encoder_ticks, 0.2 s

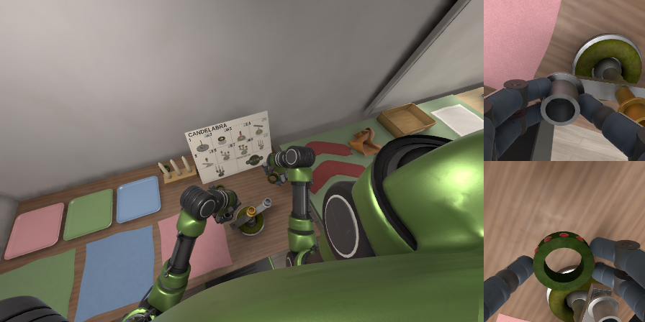R joints 20 -14 133 28 -93 139, 384 -281 177, -3 -2 -100, -87 -49 4, 45, tips 0 -33 145, 12 29 147, -12 29 146. L joints -43 -10 135 21 -91 157, 289 -39 205, -5 0 -100, 26 -96 -1, 20, tips 0 18 145, 12 -19 147, -12 -20 147. Torso joints 657. Base. Head -20 58. Camera 96 -24 889, 50 -18 -85, -34 -94 0
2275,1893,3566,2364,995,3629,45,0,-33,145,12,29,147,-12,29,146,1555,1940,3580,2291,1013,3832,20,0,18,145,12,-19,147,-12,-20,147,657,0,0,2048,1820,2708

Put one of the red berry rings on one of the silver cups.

2275,1890,3568,2364,999,3627,30,0,-22,143,12,19,145,-12,20,144,1503,1922,3583,2282,1036,3847,5,0,-1,137,12,-2,141,-12,-1,140,658,0,0,2048,1818,2709
